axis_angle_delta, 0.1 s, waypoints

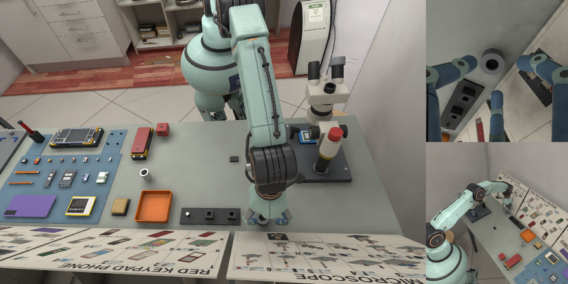R 548 -394 879, 0 0 -100, 71 -70 0, 54, tips 0 -35 146, 30 18 147, -30 17 146. Base. Camera 682 -597 1514, -52 33 -79, 67 74 -13

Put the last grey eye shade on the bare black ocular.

position: -0.7 -0.2 -0.9; gripper: 5.3; thumb: 0.0 0.0 0.0; index: 0.0 0.0 0.0; middle: 0.0 -0.1 0.0
base: 0.0 0.0 0.0
